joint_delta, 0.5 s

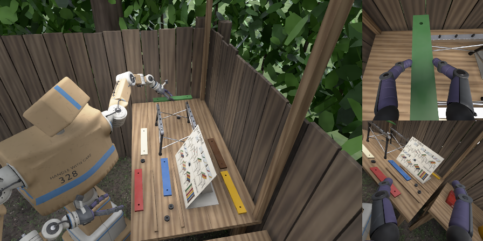R joints 21 38 -38 140 -41 -16 125, 273 3 292, 23 95 -22, 91 -13 39, 126, tips 0 -74 146, 0 74 147. L joints 65 131 -138 54 31 38 -144, -75 875 270, 50 53 -69, 73 -69 0, 42, tips 0 29 146, 0 -30 146. Torso joints 507. Base. Camera 834 -286 1151, -46 65 -60, 81 58 1

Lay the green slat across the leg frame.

R499500500500501500499500 L535493482476501516484485t500487496i500520494 B500500500
